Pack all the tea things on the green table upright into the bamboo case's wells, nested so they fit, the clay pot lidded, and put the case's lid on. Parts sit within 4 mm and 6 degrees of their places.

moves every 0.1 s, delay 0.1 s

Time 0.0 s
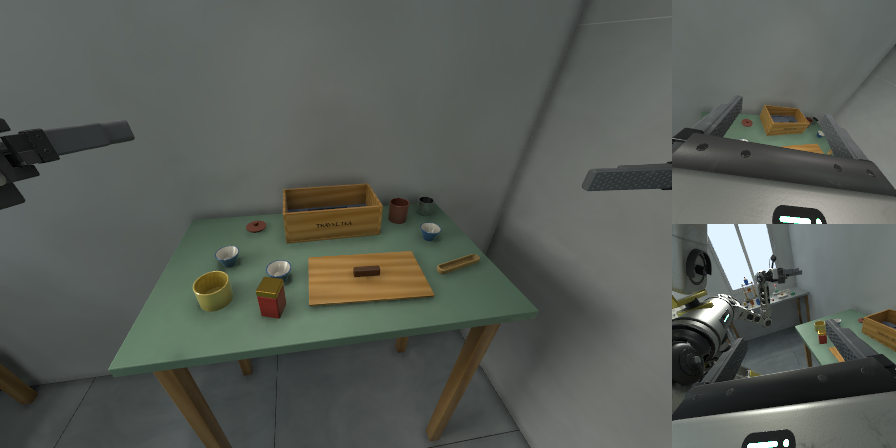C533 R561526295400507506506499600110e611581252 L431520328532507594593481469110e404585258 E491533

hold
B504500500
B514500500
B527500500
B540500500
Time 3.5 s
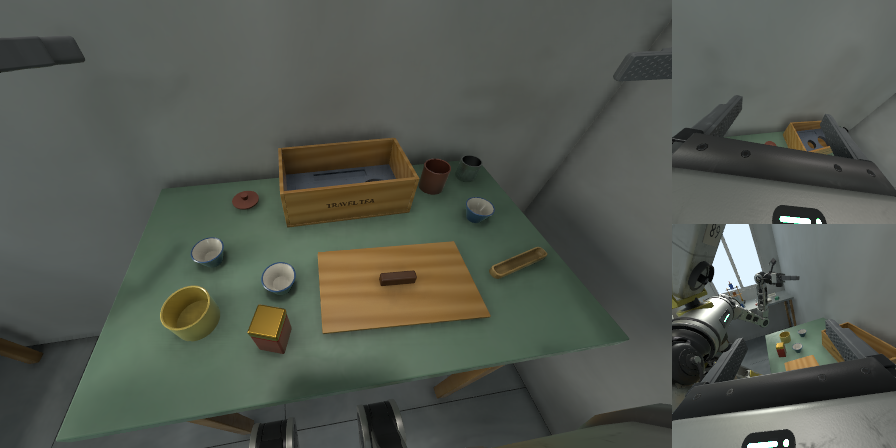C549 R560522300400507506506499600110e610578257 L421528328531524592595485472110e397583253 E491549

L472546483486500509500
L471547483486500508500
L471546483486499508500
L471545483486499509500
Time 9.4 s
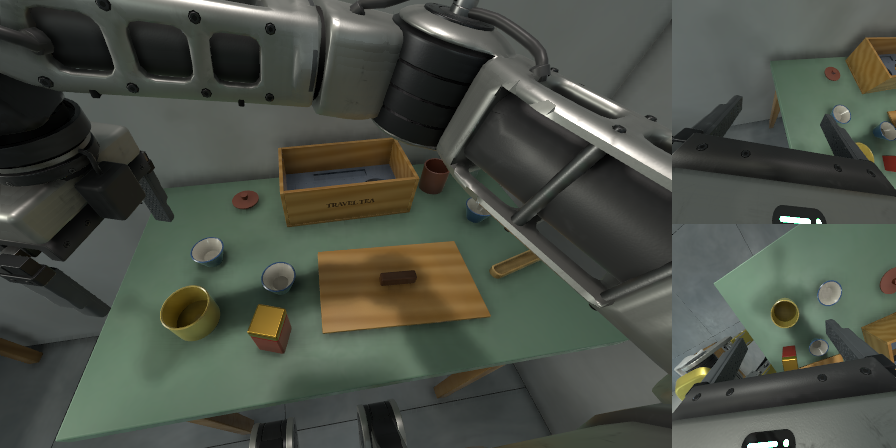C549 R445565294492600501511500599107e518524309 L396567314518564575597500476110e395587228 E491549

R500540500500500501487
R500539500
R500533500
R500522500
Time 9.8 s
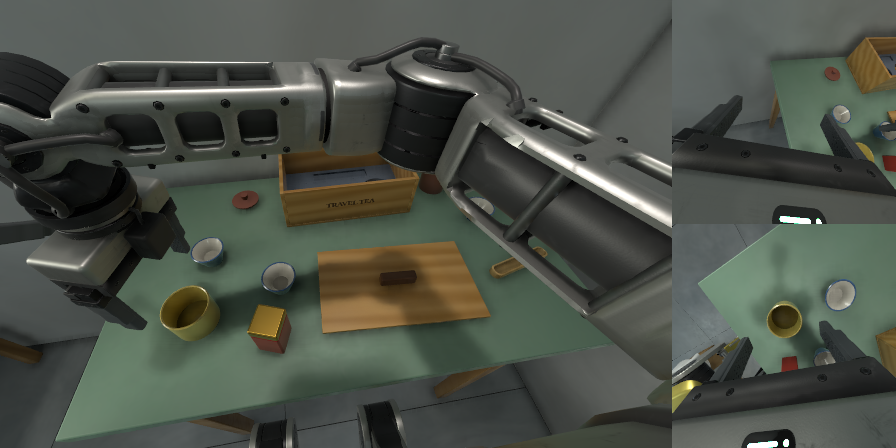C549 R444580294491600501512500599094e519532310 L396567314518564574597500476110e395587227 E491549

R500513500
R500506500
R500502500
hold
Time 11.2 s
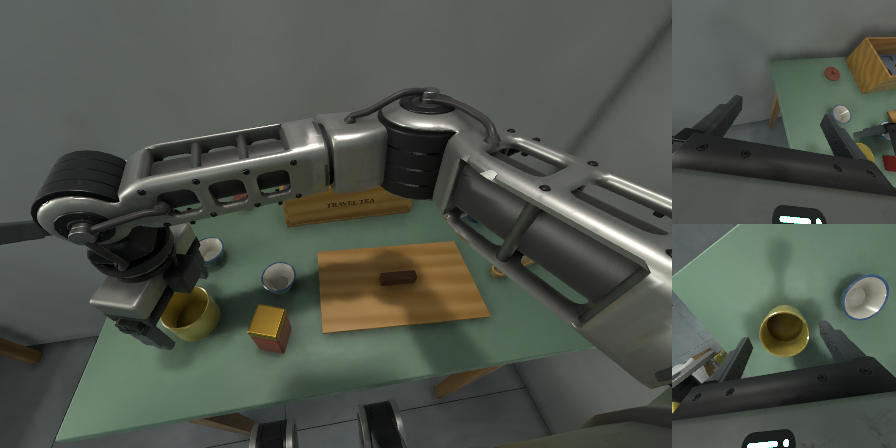C549 R445596294491600501511500599094e520538310 L396567314518564574597500476110e395587228 E491549

R500506500
hold
hold
R500500500500500500465
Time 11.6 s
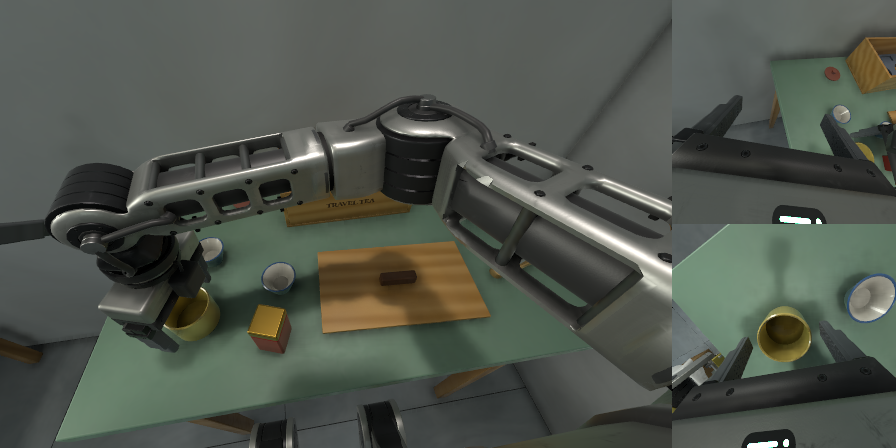C549 R445597294491600501512500599094e520539309 L396567314518564575597500476110e395587228 E491549

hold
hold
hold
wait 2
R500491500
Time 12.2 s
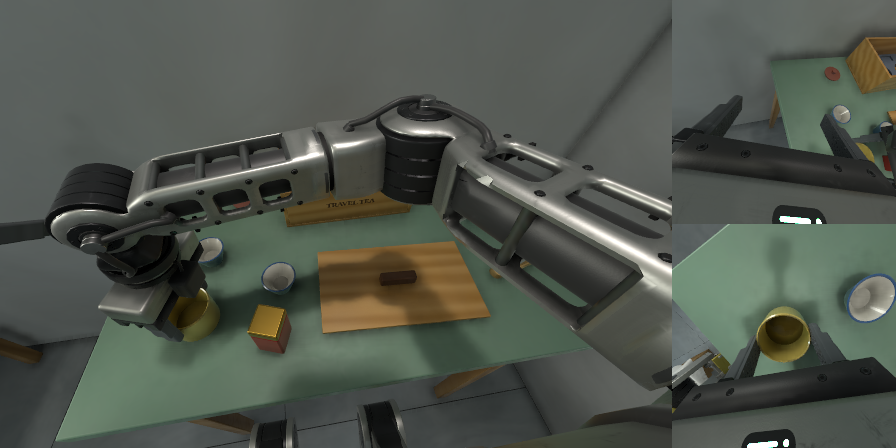C549 R445597294491600501512500599067e520539309 L396567314518564575597500476110e395587228 E491549

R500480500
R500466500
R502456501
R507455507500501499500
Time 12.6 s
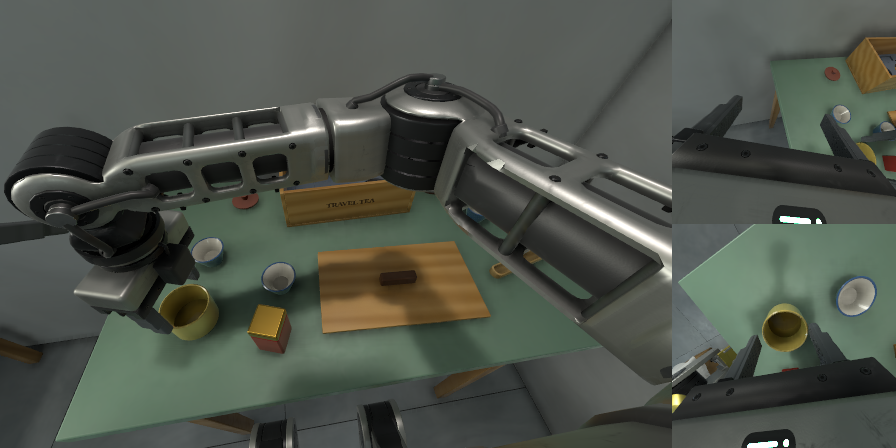C549 R445581294491600501512500599061e520532310 L396567314518564575597500476110e395587227 E491549

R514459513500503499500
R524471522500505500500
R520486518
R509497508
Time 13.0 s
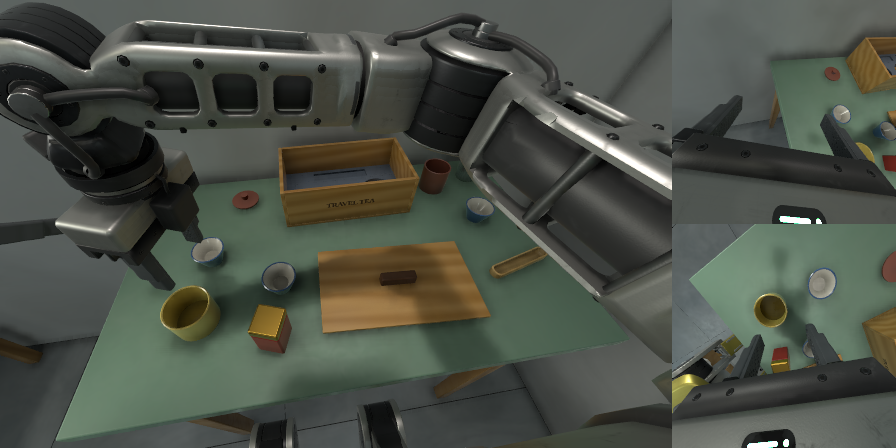C549 R453571301491600502517500599059e528526313 L396567314518564575597500476110e395587228 E491549

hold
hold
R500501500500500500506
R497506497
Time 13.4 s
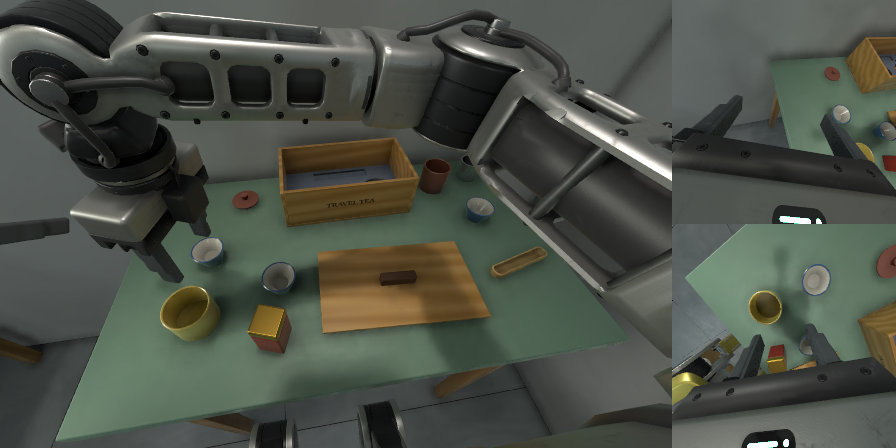C549 R453571301491600502517500599065e528526313 L396567314518564574597500476110e395587228 E491549

R493512494500499500514
R488520490500498500500
R486526487500497500510
R486525488500497500500
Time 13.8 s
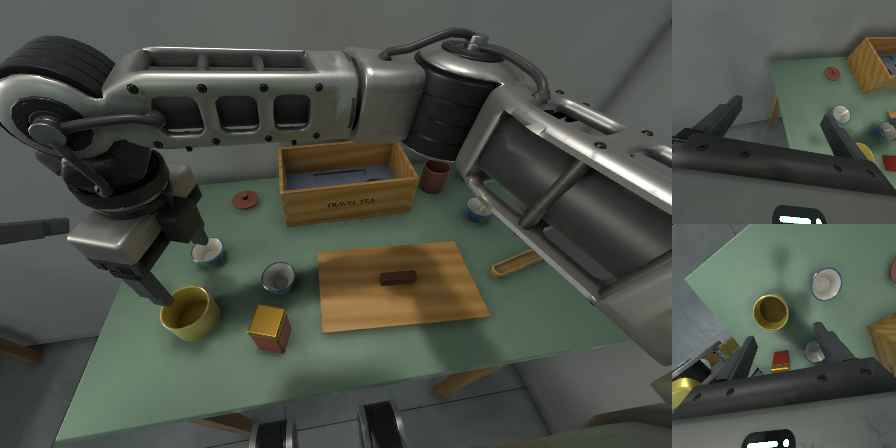C549 R449579297491600501514500599089e524530312 L396567314518564574597500476110e395587228 E491549

R488521490
R492514493500499500500
R496508495
R498504498
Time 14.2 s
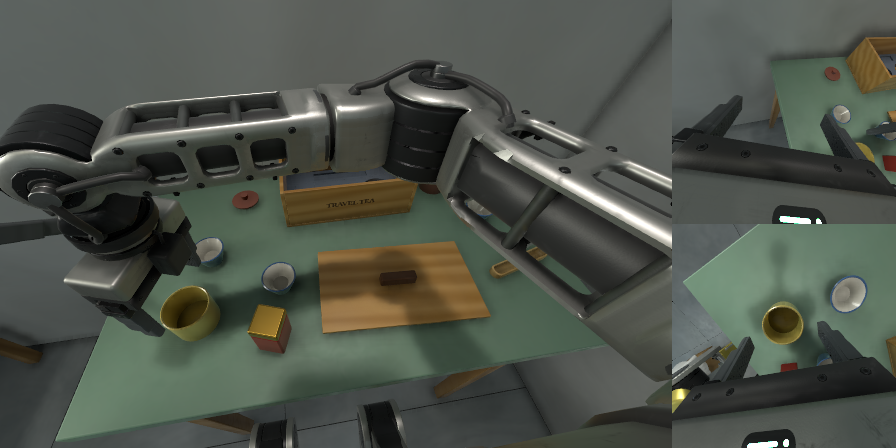C549 R445585294492600501512500599089e520533310 L396567314518564574597500476110e395587228 E491549

R499502500500500500503
hold
R500500500
hold
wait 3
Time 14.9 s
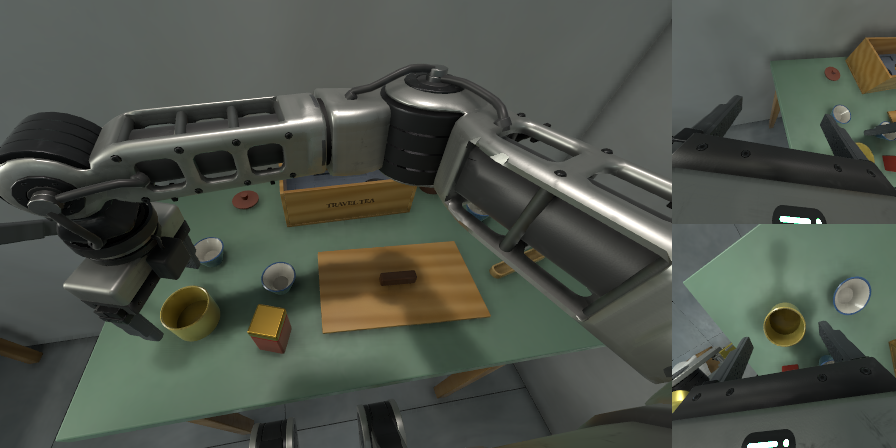C549 R445586294492600501512500599092e519533310 L396567314518564575597500476110e395587228 E491549

R500506500
R501512500
R501516500
R501518500
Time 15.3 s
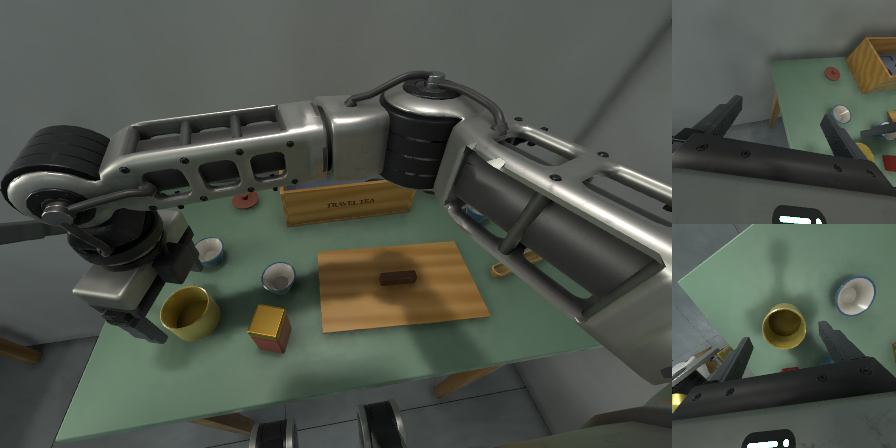C549 R445590294492600501512500599092e520535310 L396567314518564574597500476110e395587228 E491549

R500517500
R500514500
R500510499
R500506500
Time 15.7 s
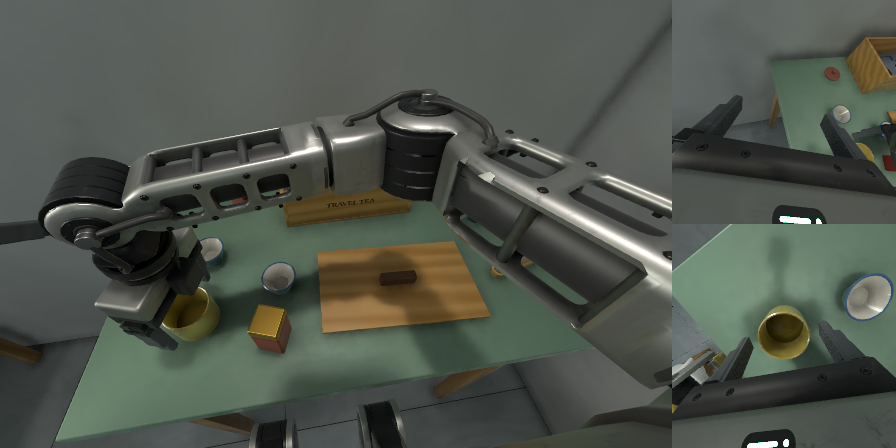C549 R445596294492600501512500599092e520538309 L396567314518564574597500476110e395587228 E491549

hold
hold
R500500500500500500467
hold
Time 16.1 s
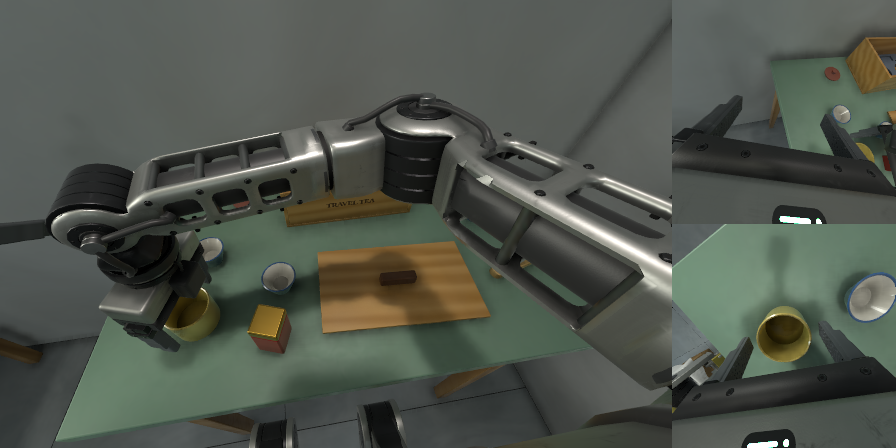C549 R445597294492600501512500599091e520539309 L396567314518564575597500476110e395587228 E491549

hold
hold
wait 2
R500491500
R500480500
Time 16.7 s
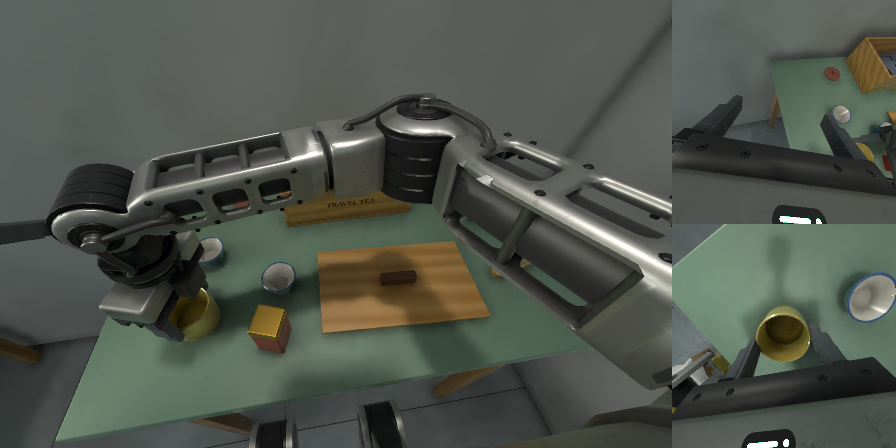C549 R445597294492600501512500599067e520538309 L396567314518564574597500476110e395587228 E491549

R500466500
R502457501
R507454506500501500500
R514458513500502500500
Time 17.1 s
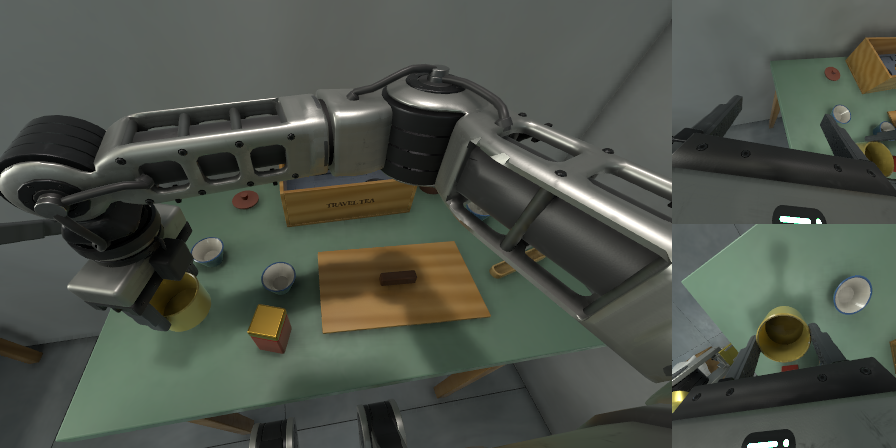C549 R446581294491600501512500599067e521529311 L396567314518564575597500476110e395587227 E491549

R524469522500504500500
R532482530500506500500
R537492534500507500500
R539498536500508500500
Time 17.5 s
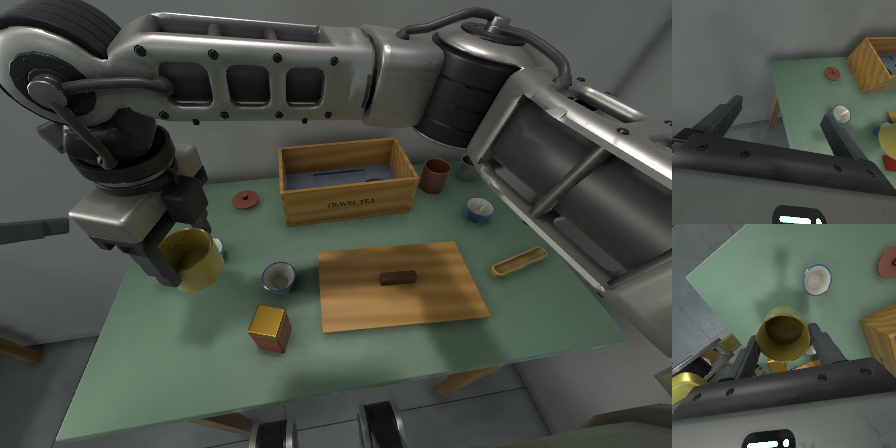C549 R457570305491600502519500598067e535525315 L396567314518564575597500476110e395587228 E491549

R540500537500508500500
R540500537500508499500
R540500537500507499500
R540500536500507500500
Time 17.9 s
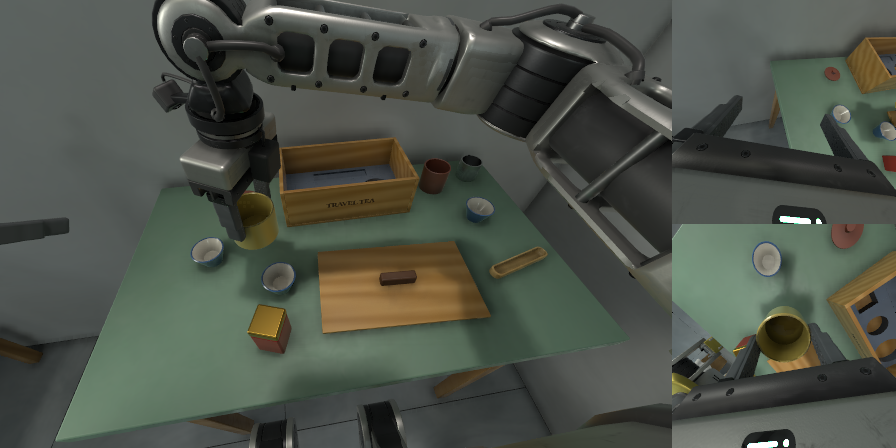C549 R474570320492600503530500595067e552526318 L396567314518564575597500476110e395587227 E491549

R540500536500508500500
R540500537500508500500
R539500537500507500500
R540500537500507500500
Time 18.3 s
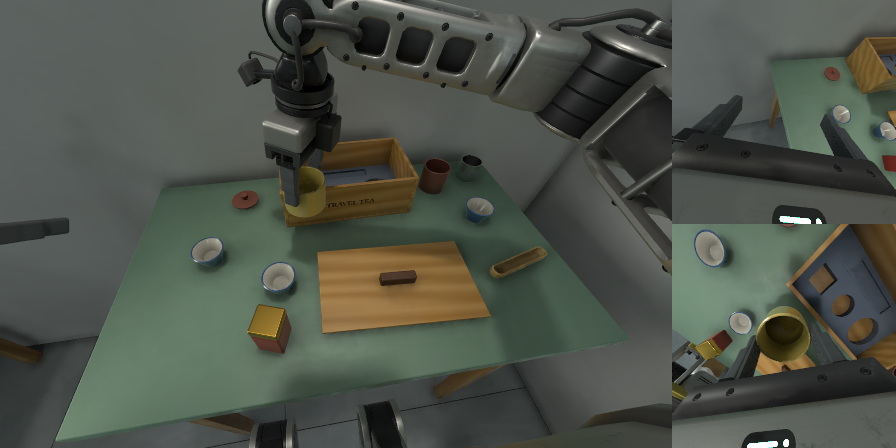C549 R491570336492600503541500591067e567527317 L396567314518564575597500476110e395587227 E491549

R540500536500508499500
R540499536500508499500
R539499537501507500500
R538500536501507500500
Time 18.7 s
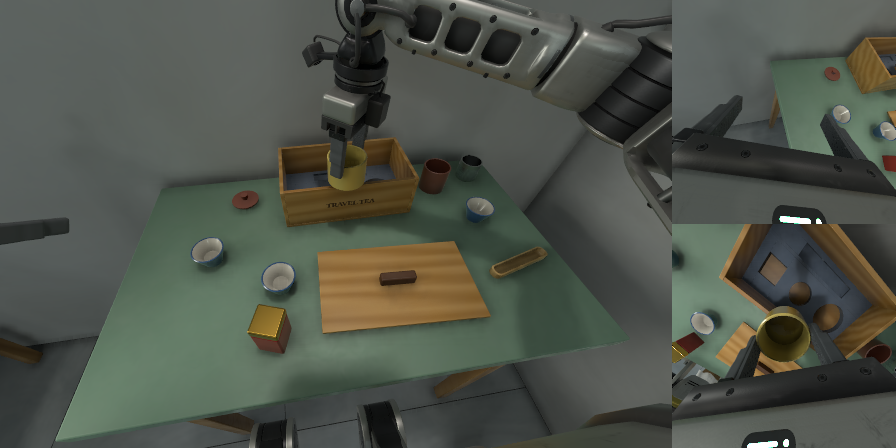C549 R509570352493600504551500586067e576528315 L396567314518564575597500476110e395587227 E491549

R533503530500507500500
R526507523500505500500
R516518514
R507529507500501500500
